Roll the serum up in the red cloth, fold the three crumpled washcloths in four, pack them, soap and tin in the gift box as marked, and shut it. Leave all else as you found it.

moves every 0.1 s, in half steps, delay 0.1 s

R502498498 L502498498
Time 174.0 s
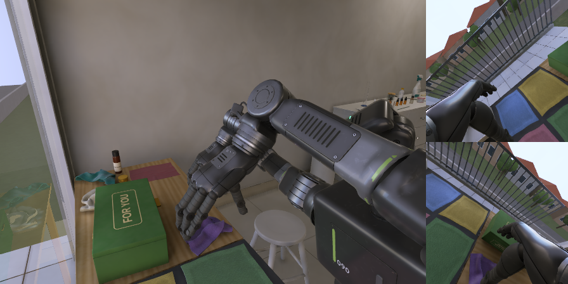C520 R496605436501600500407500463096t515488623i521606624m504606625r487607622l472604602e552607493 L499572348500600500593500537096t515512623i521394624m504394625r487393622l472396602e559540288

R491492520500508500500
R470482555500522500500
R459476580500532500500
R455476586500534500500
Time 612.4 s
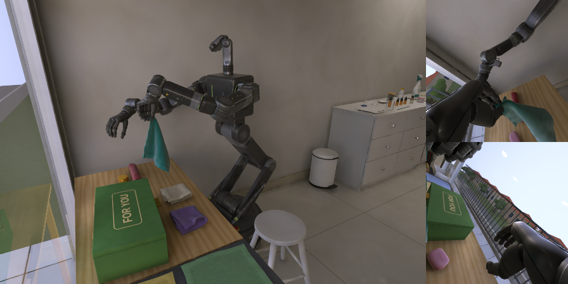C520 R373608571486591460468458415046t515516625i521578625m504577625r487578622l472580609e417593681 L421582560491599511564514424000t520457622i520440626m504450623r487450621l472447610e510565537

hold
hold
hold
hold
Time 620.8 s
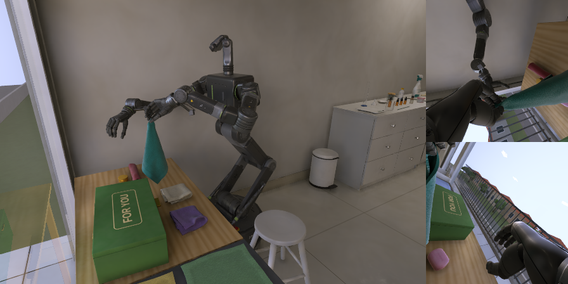C520 R373608571486591460468458415046t515516625i521578625m504577625r487578622l472580609e417593681 L423582553427562471537500407000t520456622i520440626m504450623r487450621l472447610e535577528

hold
hold
hold
hold
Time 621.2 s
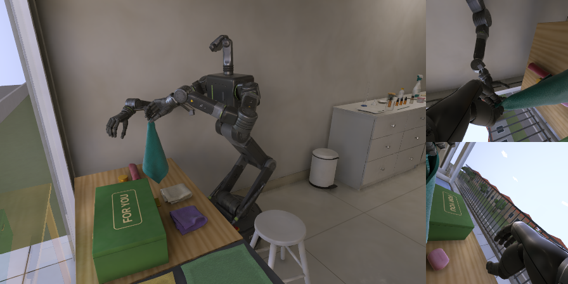C520 R373608571486591460468458415046t515516625i521578625m504577625r487578622l472580609e417593681 L423582553427562471537500407000t520456622i520440626m504450623r487450621l472447610e535577528

hold
hold
hold
hold
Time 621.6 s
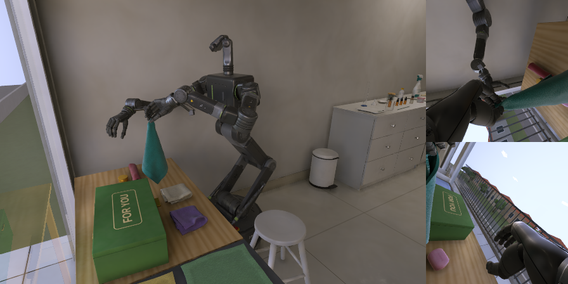C520 R373608571486591460468458415046t515516625i521578625m504577625r487578622l472580609e417593681 L423582553427562471537500407000t520456622i520440626m504450623r487450621l472447610e535577528

hold
hold
hold
hold
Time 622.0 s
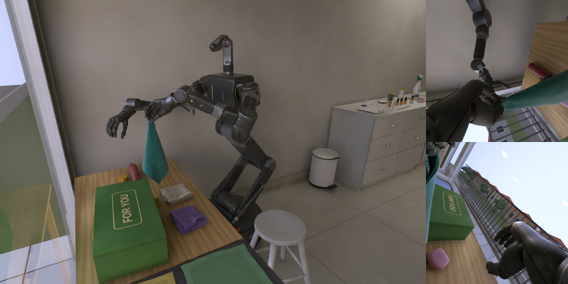C520 R373608571486591460468458415046t515516625i521578625m504577625r487578622l472580609e417593681 L423582553427562471537500407000t520456622i520440626m504450623r487450621l472447610e535577528

hold
hold
hold
R506504498492500496500t500502500i500498500m500498500r500498500l500499500 L500496500
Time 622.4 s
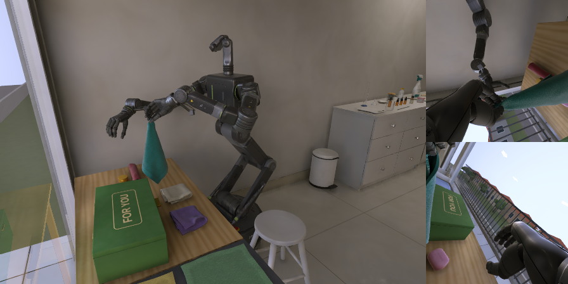C520 R373608571486591460468458415046t515516625i521578625m504577625r487578622l472580609e417593681 L423582553427562471537500407000t520456622i520440626m504450623r487450621l472447610e535577528

R510510494484500491500t500505500i500497500r500496500l500496500 L500496498500498500500
R512512492480500489500t500502500i500498500m500498500r500498500l500499500 L502496498502498498500
R510510492480500491500t500505499i500497500m500498500r500498500l500497500 L502496496502498498500
R512510494480502491500t501513497i500492499m500495499 L504494494502496498500
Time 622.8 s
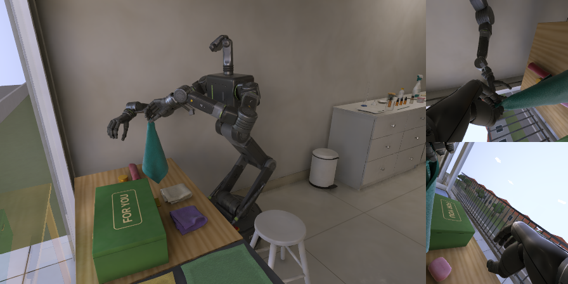C520 R375611569492585449465449421040t515520625i521575626m504575625r487575622l472578610e419599682 L423582552428563470538500408000t520456622i520440626m504450623r487450621l472447610e535576528

R514510495482502491500t500502500i500498500m500499500 L504494492502496496500
R514510495482502489500t499497501m500499500 L504494490502496494500
R512510496480502489500 L502494490502496494500
R514510495480502491500 L502492488502494496500
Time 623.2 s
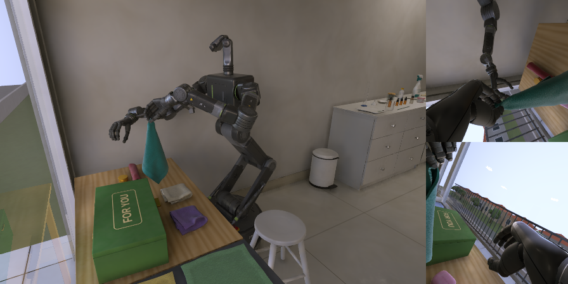C520 R378613567497578437459442430036t515522625i521573625m504573625r487574622l472576609e423604683 L423581550431566469541500409000t520456622i520440626m504450623r487450621l472447610e535575528

R514510495482504491500t500499500 L504492488502494494500
R516510497482504489500 L505492486504494494500e500484498
R516508497482504489500 L504492488504494494500
R516508499482504489500 L503492486502494494500
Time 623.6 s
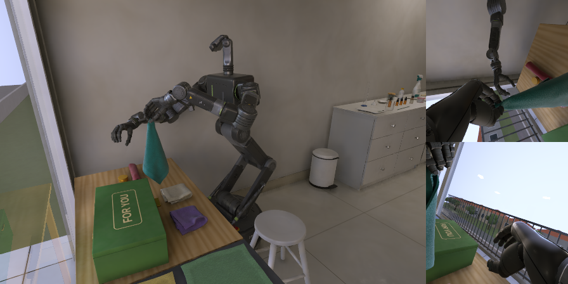C520 R381615565501568427453436439037t515521625i521573625m504573625r487574622l472576609e427610684 L424580547436569468545500411000t520456622i520440626m504450623r487450621l472447610e535572528

R518510499482504489500 L504494488502494494500
R518510499482506489500 L504492488504494494500
R518508499482506489500 L504492488504494494500
R518506499482506489500 L504492488502496494500
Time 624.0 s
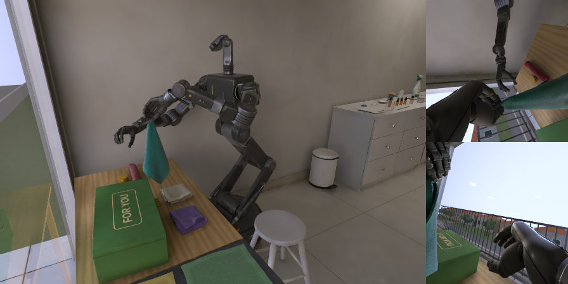C520 R385617565504558418445433450037t515521625i521573625m504573625r487574622l472576609e431615684 L425580543440573467549500413000t520456622i520440626m504450623r487450621l472447610e534571528

R518506501484506489500 L502494490502496496500
R520508501484506489500e518520505 L502494490502496496500
R520508501484508489500e514518507 L504494492502496496500
R522508503484508489500e512514510 L502494494
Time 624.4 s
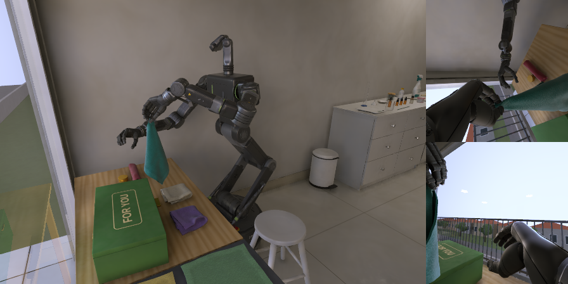C520 R388619564504547412437433461037t515521625i521573625m504573625r487574622l472576609e435620685 L425579541444576466551500414000t520456622i520440626m504450623r487450621l472447610e533570528

R522504503484508489500e510510510 L502494498500498498500
R522504503486506489500e502504512 L502496500500498498500
R522504503486506489500e502504510 L502498500
R520504505486508489500e510510506
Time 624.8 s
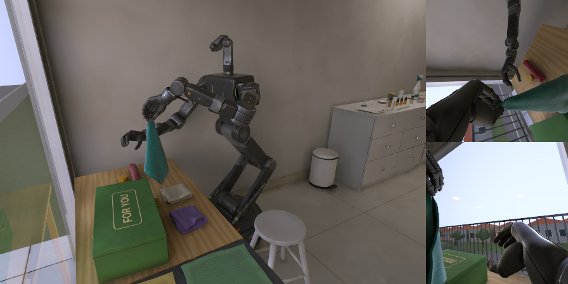C520 R393620564502536407430435473037t515521625i521573625m504573625r487574622l472576609e437622688 L425579540445576466552500415000t520456622i520440626m504450623r487450621l472447610e533569528

R522506505487508486500e520516501
R522506505487508486500 L502496502
R524504505485510487500
R532506507483512483500
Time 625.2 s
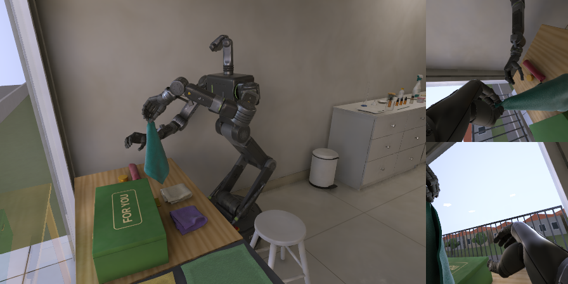C520 R397621565499527404422440484037t515521625i521573625m504573625r487574622l472576609e442626688 L425578540445576466552500415000t520456622i520440626m504450623r487450621l472447610e533569528

R540508508481514479500
R544508510481516477500
R547506512481518475500
R547506512483518475500
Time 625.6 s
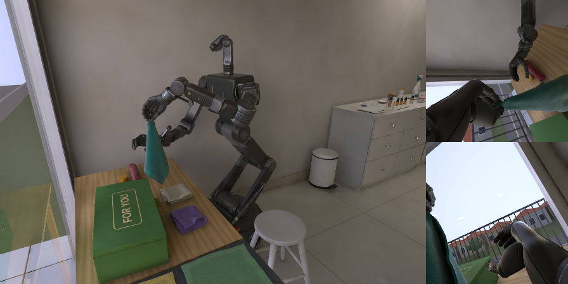C520 R406623566491515401412453501037t515521625i521573625m504573625r487574622l472576609e456633687 L425578540445576466552500415000t520456622i520440626m504450623r487450621l472447610e533569528

R547504514485518475500e550520498
R547504514489518474500e536514503
R547504514491516472500e532512501
R547502516493516472500e542514496
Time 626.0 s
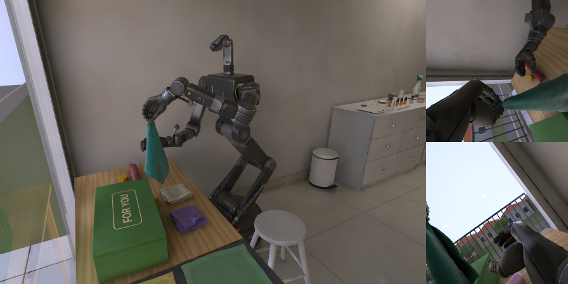C520 R415624569481509402405472516037t515521625i521573625m504573625r487574622l472576609e465637687 L425579540445576466552500415000t520456622i520440626m504450623r487450621l472447610e533569528

R547500516495516474500e552512494
R547500516499516476500e544508492
R547498516501516474500e532506491
R545498516503516474500e533506487
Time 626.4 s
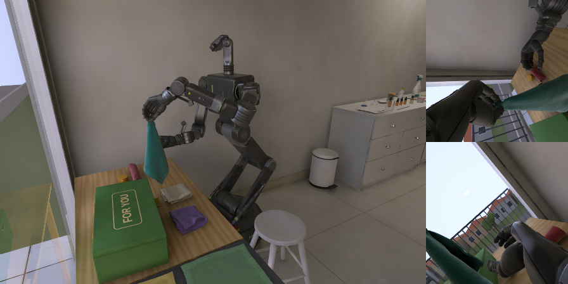C520 R425625572471512405405491528037t515521625i521573625m504573625r487574622l472576609e474639686 L426578540445576466552500415000t520456622i520440626m504450623r487450621l472447610e533569528

R543498514503514478500e531502485
R526496509502508488500e516500489
R510498504
R500498502500500498500
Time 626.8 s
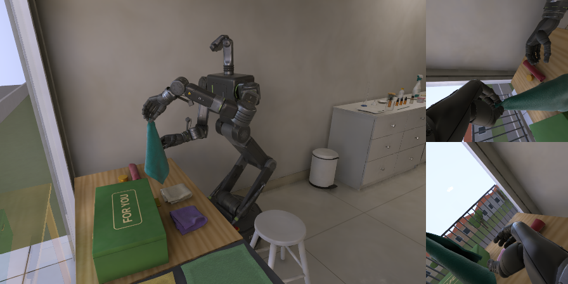C520 R431625574466517408406500535037t515521625i521573625m504573625r487574622l472576609e478640684 L426578540445576466552500415000t520456622i520440626m504450623r487450621l472447610e533569528

hold
hold
hold
hold
L500498502
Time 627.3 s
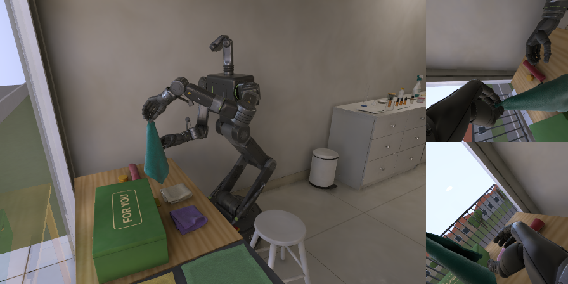C520 R430625574466518408406501535037t515521625i521573625m504573625r487574622l472576609e478640684 L425578540445576466552500415000t520456622i520440626m504450623r487450621l472447610e533569528

hold
hold
hold
hold
hold
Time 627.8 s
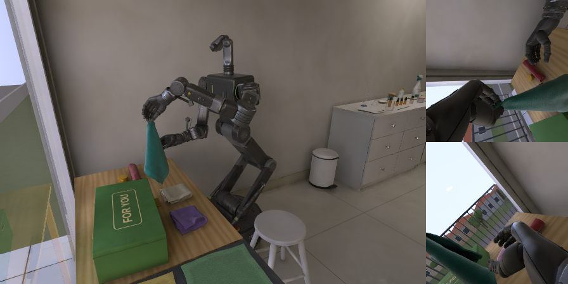C520 R430625574466518408406501535037t515521625i521573625m504573625r487574622l472576609e478640684 L425579540445576466552500415000t520456622i520440626m504450623r487450621l472447610e533569528

hold
hold
R487496478502500500500e467490479
R476496455504500500500e436478456
R472496443506500498500e426468447
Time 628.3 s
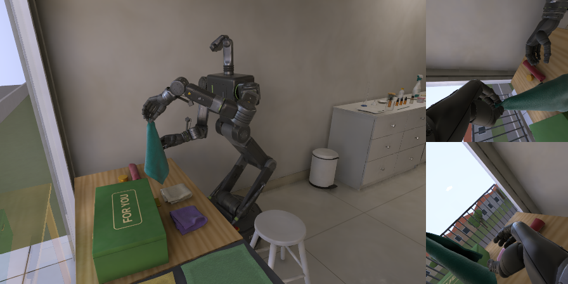C520 R429624571466518408406500535037t515521625i521573625m504573625r487574622l472576609e472637679 L426578540445576466552500415000t520456622i520440626m504450623r487450621l472447610e533569528

R472500443506500498500e432464447
R472496445506500498500e436458446
R474496447506500498500e442454446
R474496447506500498500e448452446
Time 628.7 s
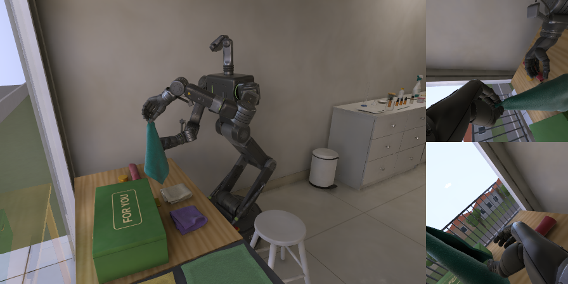C520 R422625558466523409406500535037t515521625i521573625m504573625r487574622l472576609e458629668 L425579540445576466552500415000t520456622i520440626m504450623r487450621l472447610e533569528

R476498449506498498500e456452450
R483496469e473468469
Re490486488
hold
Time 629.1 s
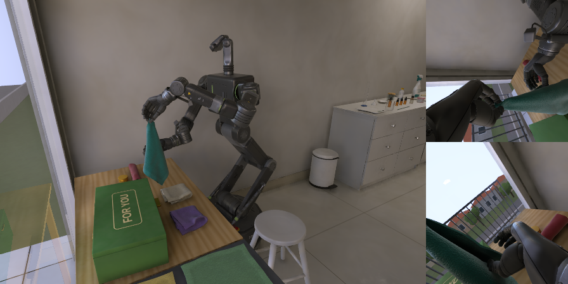C520 R418625549467526409406500535037t515521625i521573625m504573625r487574622l472576609e452622661 L425579539445576466552500415000t520456622i520440626m504450623r487450621l472447610e533569528

hold
hold
hold
hold
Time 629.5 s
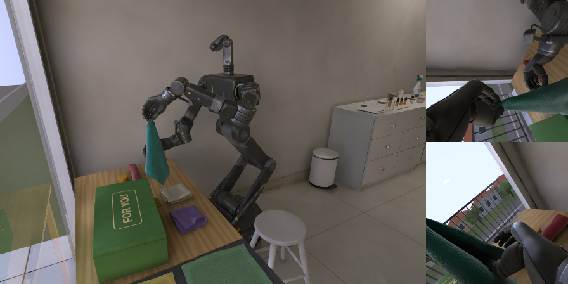C520 R418625550467526409406500535037t515521625i521573625m504573625r487574622l472576609e452622661 L425578540445576466552500415000t520456622i520440626m504450623r487450621l472447610e533569528

hold
hold
hold
hold
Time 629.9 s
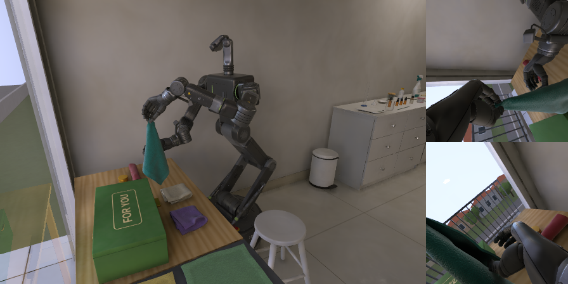C520 R418625550467526409406500535037t515521625i521573625m504573625r487574622l472576609e452622661 L425579540445576466552500415000t520456622i520440626m504450623r487450621l472447610e533569528

hold
hold
hold
hold
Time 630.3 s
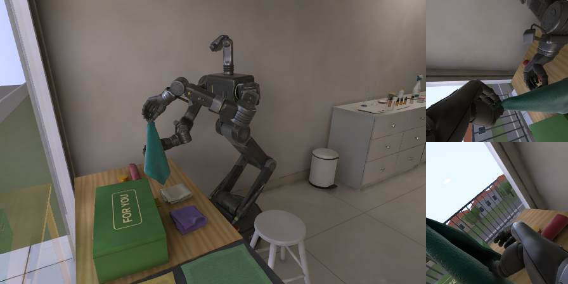C520 R418625550467526409406500535037t515521625i521573625m504573625r487574622l472576609e452622661 L425579540445576466552500415000t520456622i520440626m504450623r487450621l472447610e533569528

hold
hold
hold
hold
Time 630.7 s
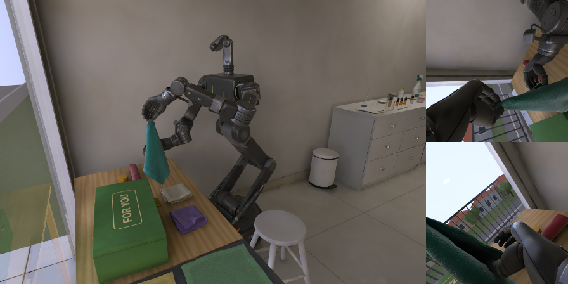C520 R418625550467526409406500535037t515521625i521573625m504573625r487574622l472576609e452622661 L425579540445576466552500415000t520456622i520440626m504450623r487450621l472447610e533569528

hold
hold
R500498498t500502500i500499500r500497500l500498500
R498498494t500506499i500497500m500499500r500493500l500493500e492488490
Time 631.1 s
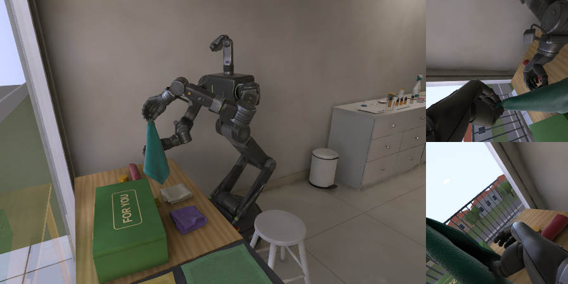C520 R418625549467526409406500535037t515521625i521573625m504573625r487574622l472576609e452622661 L425579540445576466552500415000t520456622i520440626m504450623r487450621l472447610e533569528

R498498492t500503500m500498500r500498500l500499500e485484487
R496498494t500504499m500499500r500495500l500495500e488484488
R498498492t501511498i500494499m500497500l500496500e490486488
R496498492t500503500i500496500m500496500l500496500e489484486
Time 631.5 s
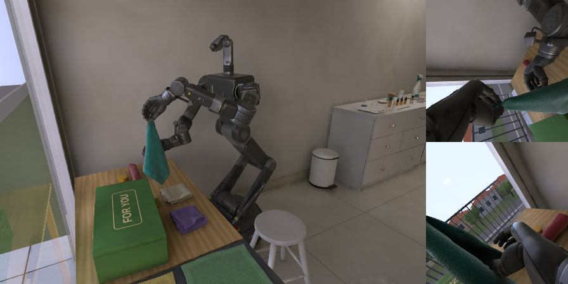C520 R417625547467526409406500535031t515525624i521570625m504572625r487569622l472571610e449619659 L425578540445576466552500415000t520456622i520440626m504450623r487450621l472447610e533569528

R498500492m500495500e492486488
R498496494t500499500i500499500m500499500r500496500l501497500e492486488
Rt500507499i500496499m500498500r500496500l501496500e494492492
R498496502t500499500i500501500r500501500l500501500
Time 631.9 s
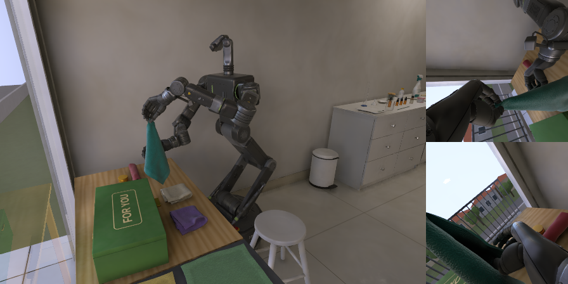C520 R417625545467526409406500535023t515529624i521566625m504568625r487565622l472567610e447616657 L425579540445576466552500415000t520456622i520440626m504450623r487450621l472447610e533569528

Ri500501500
R500498502
hold
hold
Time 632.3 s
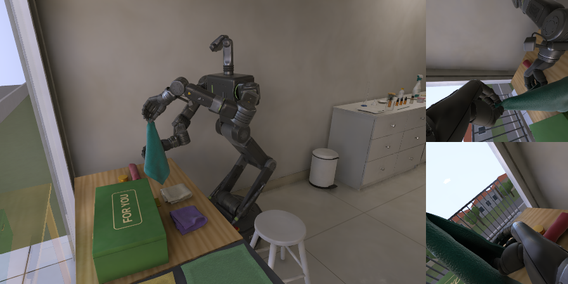C520 R417625545467526409406500535023t515528624i521566625m504566625r487567622l472569610e447616657 L425578540445576466552500415000t520456622i520440626m504450623r487450621l472447610e533569528

hold
hold
hold
hold
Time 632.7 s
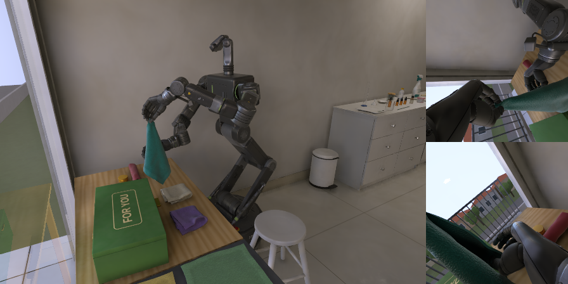C520 R417625545467526409406500535023t515528624i521566625m504566625r487567622l472569610e447616657 L425579540445576466552500415000t520456622i520440626m504450623r487450621l472447610e533569528

hold
hold
hold
hold
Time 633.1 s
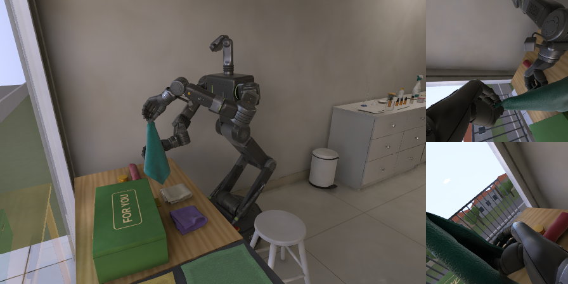C520 R417625545467526409406500535023t515528624i521566625m504566625r487567622l472569610e447616657 L425579540445576466552500415000t520456622i520440626m504450623r487450621l472447610e533569528

hold
hold
hold
hold
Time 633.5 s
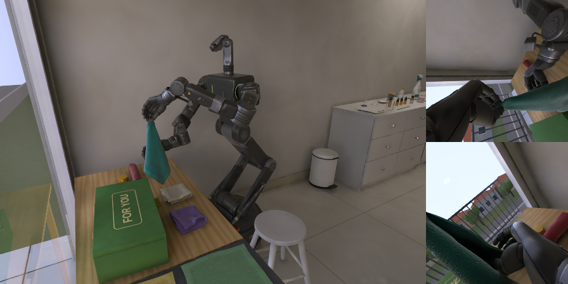C520 R417625545467526409406500535023t515528624i521566625m504566625r487567622l472569610e447616657 L425579540445576466552500415000t520456622i520440626m504450623r487450621l472447610e533569528

hold
hold
hold
R507494514
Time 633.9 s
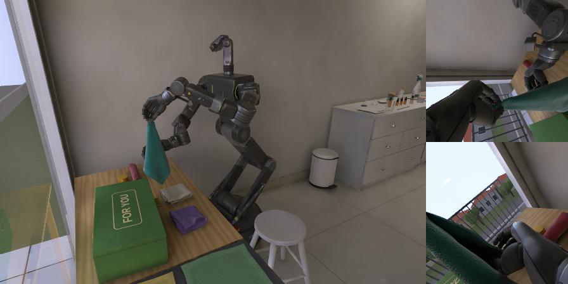C520 R417625545467526409406500535023t515528624i521566625m504566625r487567622l472569610e447616657 L425579540445576466552500415000t520456622i520440626m504450623r487450621l472447610e533569528

R513492522t500501500i500499500m500498500r500498500l500498500e488500512
R511494518t500502500m500499500r500494500l500494500e488496508
Rt501508498i500497499m500498499
Rt500501500i500501500m500499500r500498500l501498500
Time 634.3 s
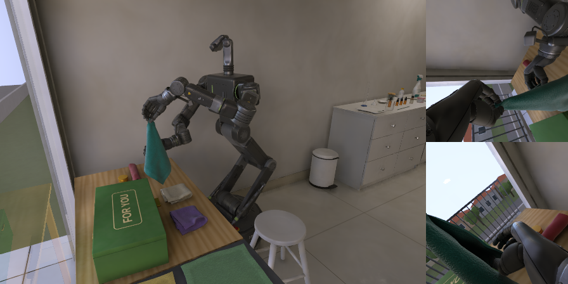C520 R418624548467526409406500535021t515529624i521565625m504565625r487564622l472565610e446616659 L425578540445576466552500415000t520456622i520440626m504450623r487450621l472447610e533569528

Rt500505499i500498500m500498500r500498500l501498500
Rt499497502i500501501m500499501r500501500l500501500
Rt500500501r500499500l500499500
Rt501509498i500495499m500497499r500498500l500498500
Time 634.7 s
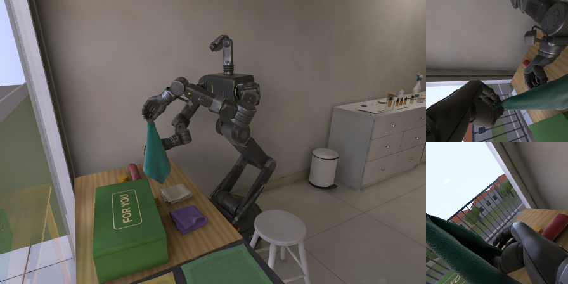C520 R418624548467526409406500535017t515532624i521564625m504563625r487562622l472564610e446616659 L425579540445576466552500415000t520456622i520440626m504450623r487450621l472447610e533569528

Rt500502500i500496500m500497500r500499500l500499500
Rt500503499i500498499m500498499r500497500l500497500
Rt499496502i500501501m500499501r500501500l500501500
Rt499500500i500499500r500497500l500497500
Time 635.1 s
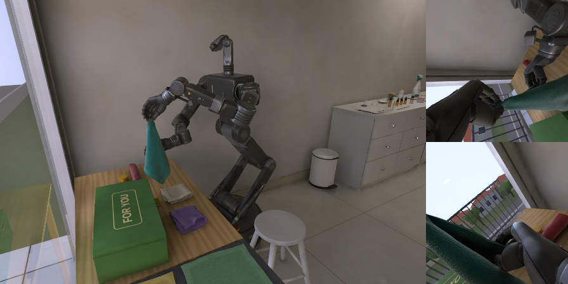C520 R418624548467526409406500535011t515535623i521561625m504561625r487560622l472562610e446616659 L425579540445576466552500415000t520456622i520440626m504450623r487450621l472447610e533569528

Rt500505499i500497500m500499500r500497500l500497500
Rt500499500i500498500r500501500l500501500
Rt500500501i500498501m500498500r500501499l500501500
Rt501500500i500499500m500499500r500497500l500498500
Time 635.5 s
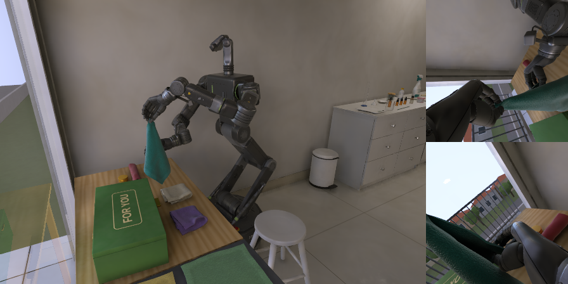C520 R418624548467526409406500535009t515536624i521560625m504560625r487559622l472561610e446616659 L425579540445576466552500415000t520456622i520440626m504450623r487450621l472447610e533569528

Rt501508498i500496499m500497500r500495500l500495500
Rt500501500i500499500m500499500r501500500l500500499
Rt499500501i500498500m500498500r500501500l500500499
Rt500502499i500498499r500497500l500497500
